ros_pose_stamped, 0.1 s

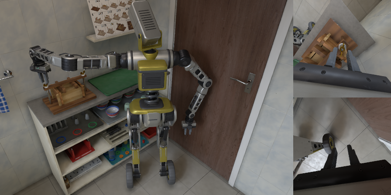R 81 -329 466, 0 0 -100, 0 -100 0, 30. L 71 701 1033, 0 0 -100, 41 91 0, 28. Base. Camera -1274 151 1743, 83 -8 -55, -10 -100 0
right_pose: {position: {x: 0.0812, y: -0.3294, z: 0.4655}, orientation: {x: 1.000, y: 0.000, z: 0.001, w: 0.000}}
right_gripper: {position: 0.0301}
left_pose: {position: {x: 0.0713, y: 0.7010, z: 1.0330}, orientation: {x: -0.212, y: -0.977, z: 0.001, w: 0.000}}
left_gripper: {position: 0.0278}
base: {forward: 0.0000, left: 0.0000, turn_left: 0.000}

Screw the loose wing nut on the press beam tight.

right_pose: {position: {x: 0.0812, y: -0.3294, z: 0.4656}, orientation: {x: 1.000, y: 0.000, z: 0.001, w: 0.000}}
left_pose: {position: {x: 0.0713, y: 0.7010, z: 1.0200}, orientation: {x: -0.201, y: -0.980, z: 0.001, w: 0.000}}
base: {forward: -0.0001, left: 0.0000, turn_left: 0.000}
